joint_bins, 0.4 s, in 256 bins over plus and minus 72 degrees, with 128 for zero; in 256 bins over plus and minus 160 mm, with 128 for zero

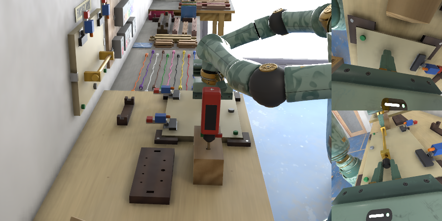R joints 66 74 -80 66 -51 102 -147, 453 -405 54, 7 94 -34, 100 -8 0, 20. L joints 89 -8 -85 70 -139 113 126, 477 -103 50, 0 0 -100, 100 -8 0, 0. Torso joints 270. Base. Camera 634 1139 593, -2 -92 -38, -100 2 0

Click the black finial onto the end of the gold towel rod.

128 128 128 129 128 127 129 34 128 127 128 127 128 128 128 0 128 128 128 128
